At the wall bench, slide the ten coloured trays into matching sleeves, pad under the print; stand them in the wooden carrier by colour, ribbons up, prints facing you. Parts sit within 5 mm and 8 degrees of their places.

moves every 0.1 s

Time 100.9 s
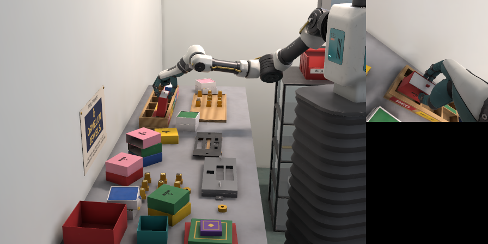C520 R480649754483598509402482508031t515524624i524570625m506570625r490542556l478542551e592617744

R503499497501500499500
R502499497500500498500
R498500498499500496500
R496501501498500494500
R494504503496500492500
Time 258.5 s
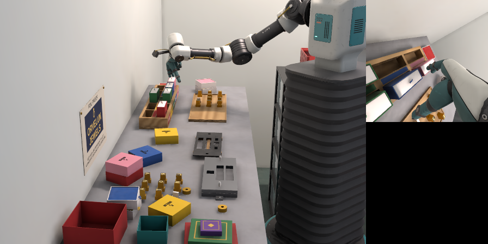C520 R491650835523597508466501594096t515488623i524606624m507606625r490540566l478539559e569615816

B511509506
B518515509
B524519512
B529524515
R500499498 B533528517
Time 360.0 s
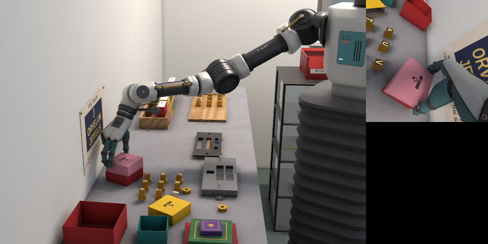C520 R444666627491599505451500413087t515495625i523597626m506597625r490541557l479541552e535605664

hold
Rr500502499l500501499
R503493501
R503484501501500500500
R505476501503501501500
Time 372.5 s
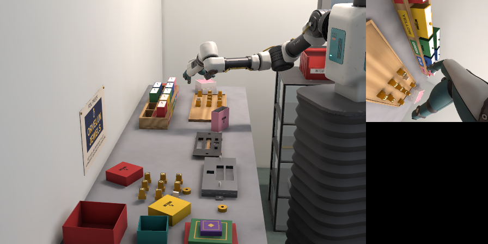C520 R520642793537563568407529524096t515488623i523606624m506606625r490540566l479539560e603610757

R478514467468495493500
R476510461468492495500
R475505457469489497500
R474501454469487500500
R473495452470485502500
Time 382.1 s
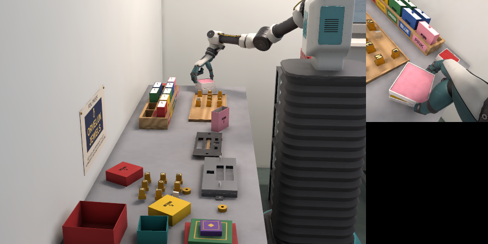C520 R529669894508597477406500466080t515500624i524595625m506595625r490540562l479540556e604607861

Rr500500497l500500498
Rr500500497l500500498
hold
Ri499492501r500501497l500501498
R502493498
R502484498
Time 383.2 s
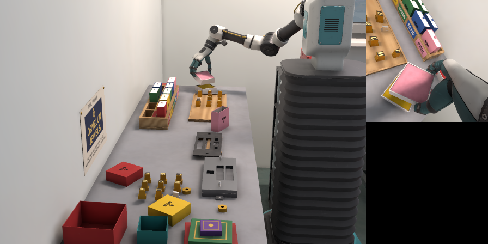C520 R526658891499600508414503449080t515500624i523595625m506595625r490542557l478542551e613614862

R491481473527481513500
R493478466526481515500
R497474461525481517500
R501469455524482519500
R506465451523482520500
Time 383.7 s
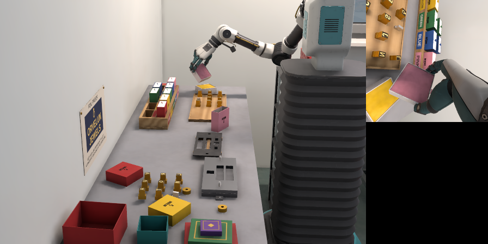C520 R522645873463581545433510427080t515500624i523595625m506595625r490542556l478542551e626626857

R511464450521484520500
R515465452518486520500
R516473460514489517500
R514487471509492512500
R509497482505495507500
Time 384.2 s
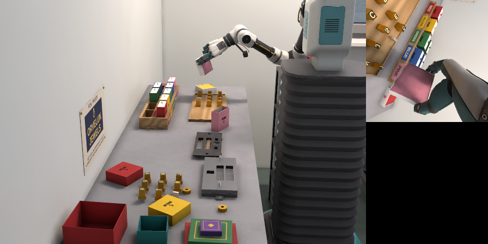C520 R528632854433553552446513417080t515500624i523595625m506595625r490542556l478542551e642634849

R503500492502498503500
R500499498
hold
hold
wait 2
R499499498
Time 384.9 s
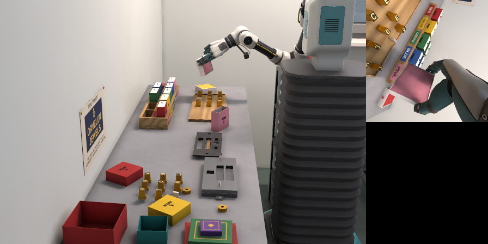C520 R528632853432552552446513417080t515500624i523595625m506595625r490542556l478542551e644635848

R498500498
hold
hold
hold
B500502500
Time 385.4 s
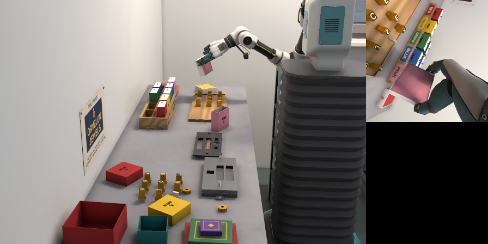C520 R528632853432552552446513417080t515500624i523595625m506595625r490542556l478542551e643636847

B499507500
B497514500
B495522500
B494530500
B493537500
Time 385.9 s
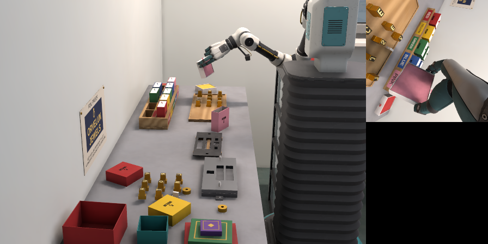C520 R529632842432552552446513417080t515500624i523595625m506595625r490542556l478542551e644636837

B492542500
B491548499
B490552499
B489555500
B489559500
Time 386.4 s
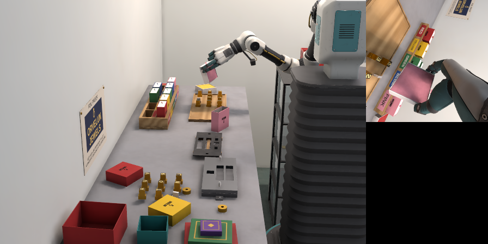C520 R532632814432552552446513417080t515500624i523595625m506595625r490542556l478542551e647636811

B489561500
B488563499
B488562499
B488561500
B488560500
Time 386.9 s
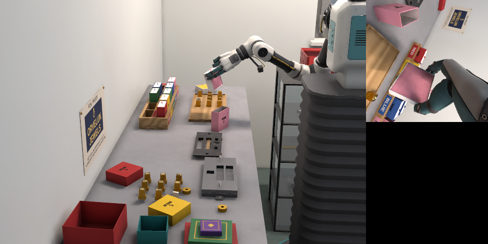C520 R535632781432552552446513417080t515500624i523595625m506595625r490542556l478542551e650636778

B489557500
B490553499
B490550500
B491545500
B493538500
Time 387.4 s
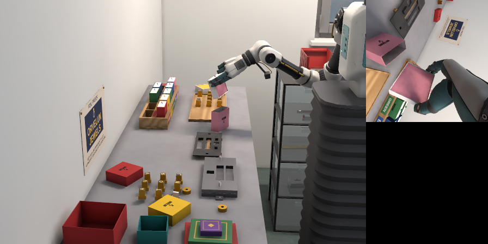C520 R538632754432551552446513417080t515500624i523595625m506595625r490542556l478542551e653635750

B494531499
B495524500
B497517500
B498510500
hold
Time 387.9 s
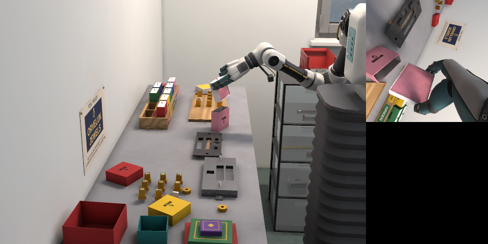C520 R539632744432552553446513417080t515500624i523595625m506595625r490542556l478542551e655635739

hold
hold
hold
hold
R499502494500499500500
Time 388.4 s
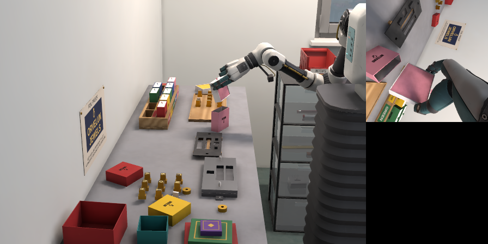C520 R539633744432552552446513417080t515500624i523595625m506595625r490542556l478542551e654636738

R499507493500498500500
R499512494
R499512495500499500500
R500507496
hold
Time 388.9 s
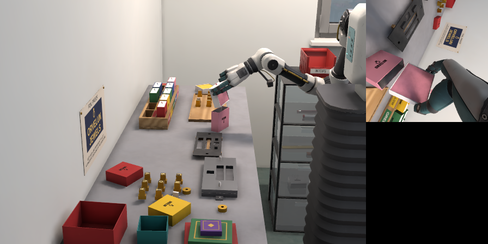C520 R539638742431552551448513416080t515500624i523595625m506595625r490542556l478542551e655638734

hold
hold
Ri500491501r500501499
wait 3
R500504501
R500509502
R500510501
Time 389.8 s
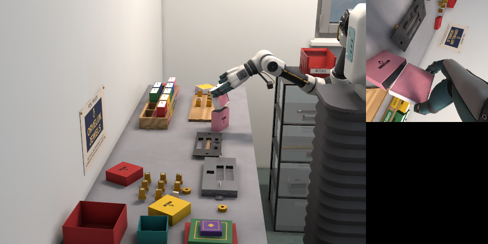C520 R539640743431552551448513416080t515500624i524594625m507595625r490543556l478542551e656638734

R500506499
R498503499
R496501499
R495500499
R495499499
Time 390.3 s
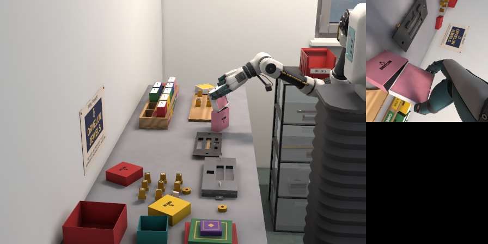C520 R537642743431552551448513416080t515500624i524594625m507595625r490543556l478542551e655639732

R496499498502499502500
R499500497503500504500
R503501496504500507500
R505502495505500509500
R506503495506500511500
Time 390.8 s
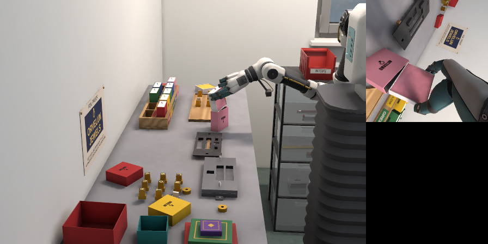C520 R538643742426541553447513416080t515500624i524594625m507595625r490543556l478542551e658641728

R505504495505501511500
R505506496503501510500
R505508498501500509500
R506510499499500508500
R508511500498500508500
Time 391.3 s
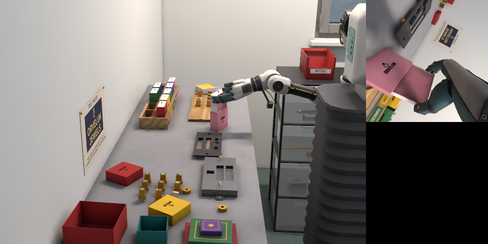C520 R540647741421527555444505417080t515500624i524594625m507595625r490543556l478542551e667642723

R508510501497500506500
R506508501498500503500
R503504500
R501501499499500500500
hold
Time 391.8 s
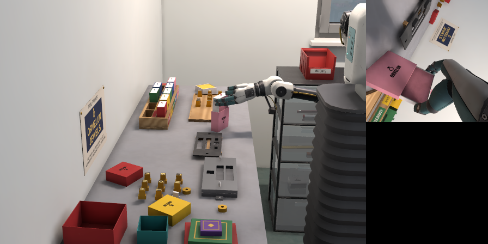C520 R543650741420525554444500417080t515500624i524594625m507595625r490543556l478542551e672641723

R500498499500500500500
R500499499t502515500i499491501
R500502499
R499509499
R499514499
R499515499t500514501i499492501m499494500
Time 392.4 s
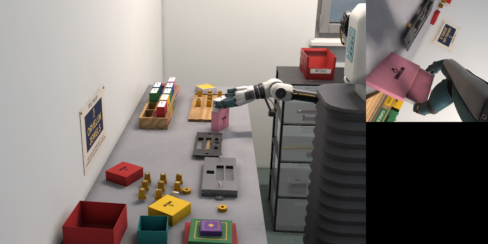C520 R542654741420525554444501417080t517500624i524594626m507594625r490543556l478542551e672642722

R500511499t500507501i500496501m500497500
R500505499t499500500i501500500m501500500
Rt500498500i500502500m500502500
Rt500497500i500504500m500504500
Rt500491499i499507500m500510500r500499502l500499501
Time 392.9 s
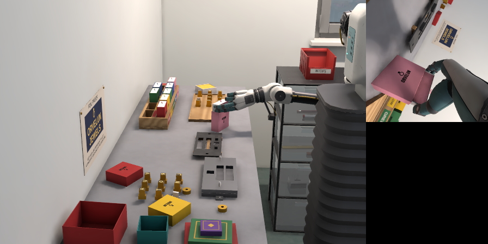C520 R543657741420525554444500417086t517497624i524597626m507597625r490543556l478542551e672642721

Rt499489499m500510500r500498506l501498505
Rt499493499i500506499r500499504l500499503
Rr500497504l501498505
Rr500499505l500499504
hold
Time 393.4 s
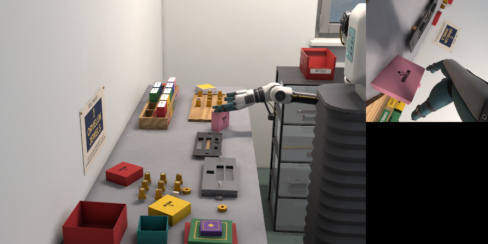C520 R543657741420525554444501417096t516487623i523604625m507607625r490539562l479539557e672642721

Rr500501503l500500502
Rr500500502
Rr500500501l501500501
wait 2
R500490499
R500480499t499506502i500495501m500494500
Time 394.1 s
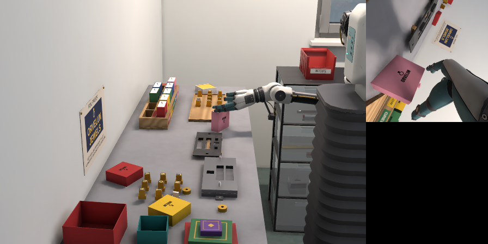C520 R543656741420525554444501417096t516487623i523604625m507607625r490540566l479539559e672642721

R501472499499501500500t499512502i500489501m500488500
R504469499498503500500i500490500m500489500
R508468501496507500500t500512500m500489500
R511468504493511500500t500509500i500494499m500488500
R515472507490516500500t500509500i500492500m500490500
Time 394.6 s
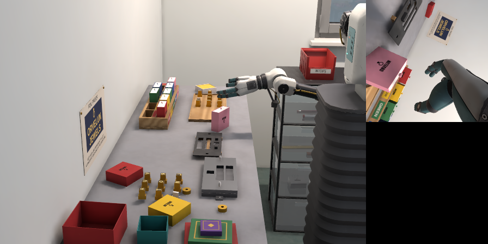C520 R546641743425529559437496422072t515504625i523591626m506590626r490540566l479539559e673641724

R518477509487521500500t500503500i500496500m500495500
R521485512484525500500t500502500i500497500m500498500
R523491514482528500500t500502500i500498500m500499500
R524496516481529500500
R524500517481530500500
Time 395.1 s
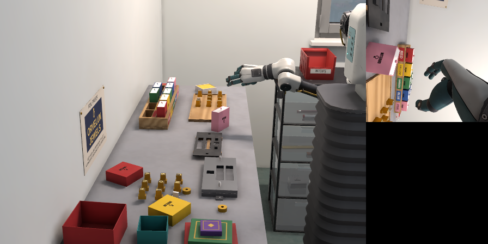C520 R558635750455549575411479460060t515509625i523584626m506584626r490540566l479539559e674643718

R524504518480530500500m500498500
R524506519480530500500t500506499i500497499m500495499r500501498l500500499
R524508520480530500500t500500499i500500499m500499500r499500500l500500501
R524510520481530499500t500507500i500496500m500498500r500500499l500500499
R524512521481530499500t500498500i500501500m500503500r500500501l500500501
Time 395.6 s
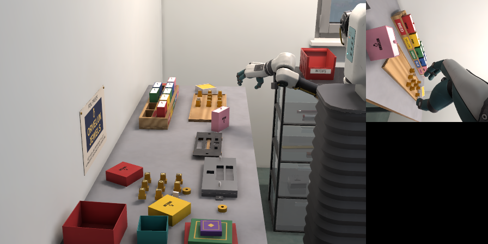C520 R573640761493575566405474519055t515512624i523582625m506581625r490540565l479539559e670643721

R524513521480530499500
R524515522480530499500
R524516522481529499500
R523515520482527499500
R520513517484523499500
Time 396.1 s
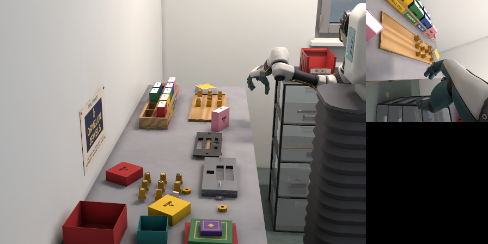C520 R586648771520592533429490569058t515511624i523583625m506584625r490540566l479539560e670632742

R514509512489517499500
R509506507493512499500
R504503502496506500500
hold
hold
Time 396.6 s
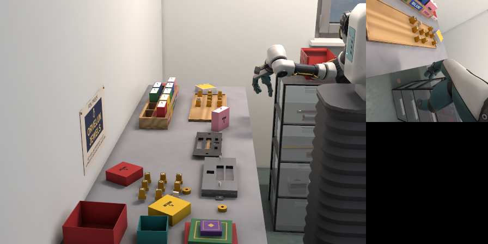C520 R591652774525595517443500582058t515511624i523583625m506584625r490540566l479539560e672622754

hold
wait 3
R498499499
hold
hold
hold
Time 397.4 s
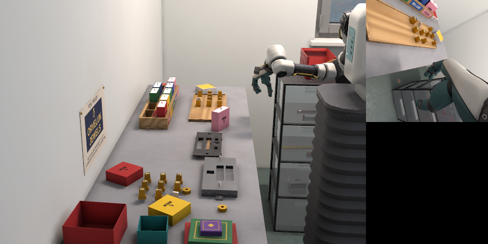C520 R591652774525595517443500582058t515511624i523583625m506584625r490540566l479539560e671623754

B501500504
B504500516
B509500533
B513500549
B516500561
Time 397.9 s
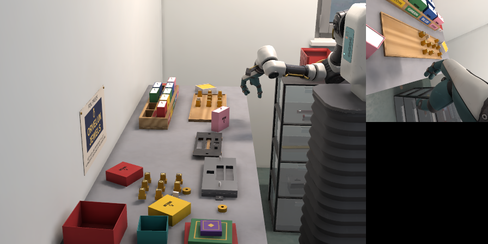C520 R574652767523595520434500575058t515511624i523583625m506584625r490540566l479539560e659623755

B518501567
B518501567
R500498497 B516501562
B513500553
B510500539
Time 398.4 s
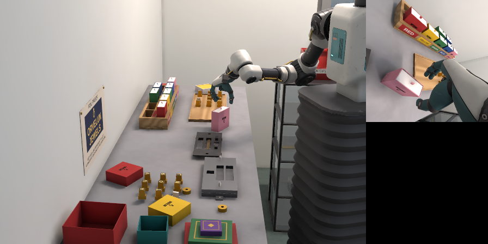C520 R541652745518595525419500559058t515511624i523583625m506584625r490540566l479539560e627623752

B506500521
hold
hold
hold
hold
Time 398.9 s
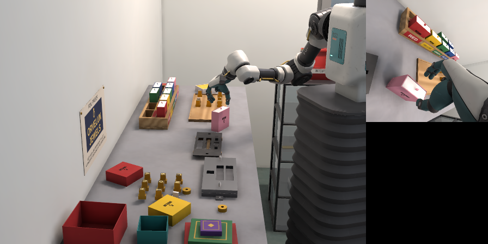C520 R539652743517595525418500557058t515511624i523583625m506584625r490540566l479539560e621623751

hold
hold
R501507498t500503500i500498500m500499500
R504514499501501500500t500508500i500496500m500497500r500500499l500500499
R504519499t500503500i500498500m500499500r500499500
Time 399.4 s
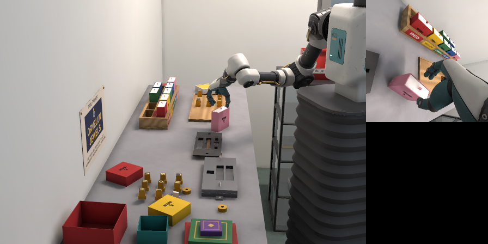C520 R540656743518595525418500557051t515515624i523580625m506582625r490540565l478539559e623625749

R502518498t500508499i500496500m500496499r500500499
R500517498t500497500i501500500m500499500r500500501l500500501
R500514499t500497500
R500508499
Ri500501500
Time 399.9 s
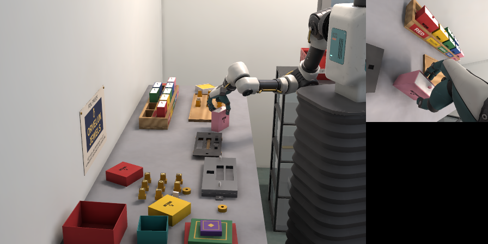C520 R540663743518595526418500557052t515514624i524580625m506581625r490540566l478539560e627630743

hold
Rt500506500i500494500m500494500
Rt500512500i500488500m500488500
Rm500488500
Rt500503500i499499500m500499500r500500499l501500499
Rt501507499i499498500m500499499r500500497l501500498
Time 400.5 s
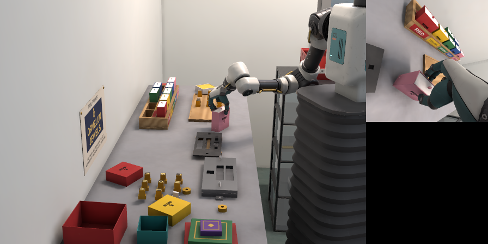C520 R540663743518595526418500557034t515522624i524571625m506571625r490540566l478539560e627630743

Rt501513497i499495499m500496498l501500497
Rr500500497
Rt501513497i499492498m500493498r500500497l501500497
Rm499492498r500500497
Rr500500497l500500498
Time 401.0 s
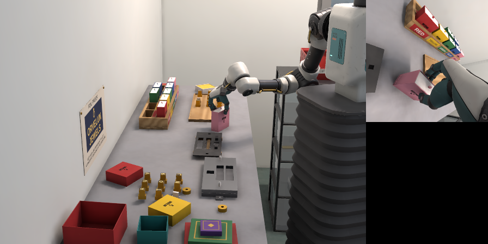C520 R540663743518595526418500557031t515525624i523571625m506571625r490540561l479539555e627630743

Rm499493498r500500497l500500498
Rl500500498
R499494499r500501497l500501498
R499487499
R500477499
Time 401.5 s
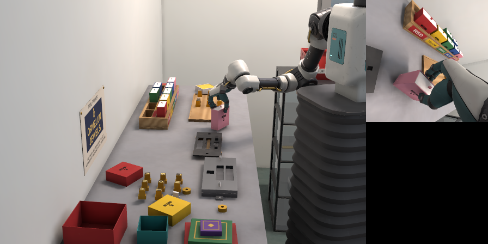C520 R540660743518595525418500558031t515525624i523571625m506570625r491541557l479540552e626629744

R500468499t500513497r499501499l500501499
R500466498
R500471498
R500481498r500502499l500501499
hold
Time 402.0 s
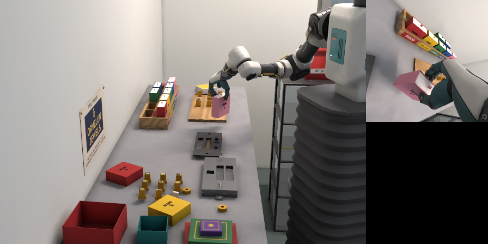C520 R540647743518595526418500557031t515525624i523571625m506571625r490542556l478542551e620618755

R499497498
hold
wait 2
B499498501
B497495502
B495492504
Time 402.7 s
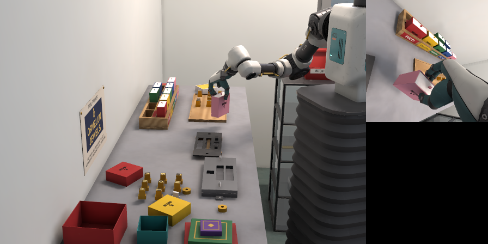C520 R540647743518595526418500557031t515525624i523571625m506571625r490543556l478542551e620618757

B493489506
B491485508
B489482510
B488479511
B486476513
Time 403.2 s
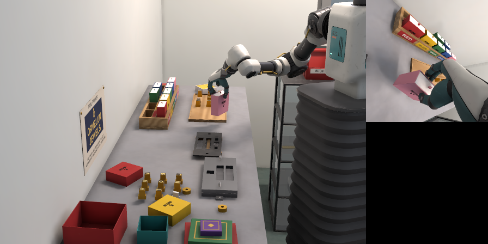C520 R539647749517595526416500555031t515525624i523571625m506571625r490543556l478542551e619617765

B485473514
B484471515
B482469516
B480467518
B480465519
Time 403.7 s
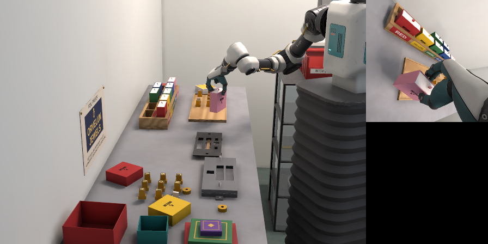C520 R538647761515595527413500550031t515525624i523571625m506571625r490543556l478542551e617618781

B479464519
B479463519
B478461520
B478460521
B477460521
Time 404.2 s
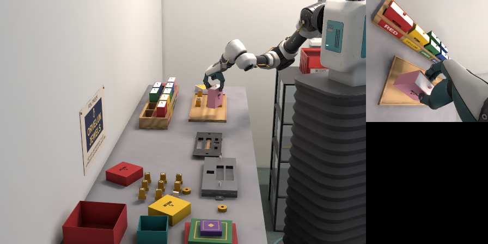C520 R536647775513595528410500543031t515525624i523571625m506571625r490543556l478542551e613618801

B477460521
Rt499513497m500494499 B477461520
B478462520
B479463520
B479463520
